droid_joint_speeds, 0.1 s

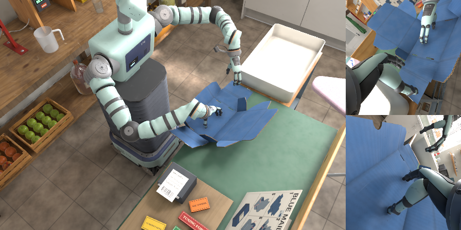R joints 67 36 -46 89 93 -74 -11, 563 -22 14, 21 0 -98, 13 99 3, 81, tips 12 -9 103, 17 81 106, 4 90 105. L joints 59 65 -34 108 101 -84 44, 535 198 91, -9 -8 -99, -85 53 3, 68, tips 13 1 104, 18 -78 105, 3 -80 105. Torso joints 189. Base. Camera 927 -723 1175, -38 43 -82, 81 59 -6

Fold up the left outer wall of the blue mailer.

[0.00, 0.00, 0.00, 0.01, 0.00, 0.00, 0.01, 0.03, 0.000, 0.000, 0.000, -0.011, -0.002, -0.005, 0.000, 0.000, 0.000, -0.06, -0.10, 0.17, -0.23, 0.48, -0.03, -0.84, 0.27, -0.010, -0.014, -0.009, 0.000, 0.039, -0.001, 0.000, 0.037, -0.010, -0.001, 0.000, 0.000, 0.00]
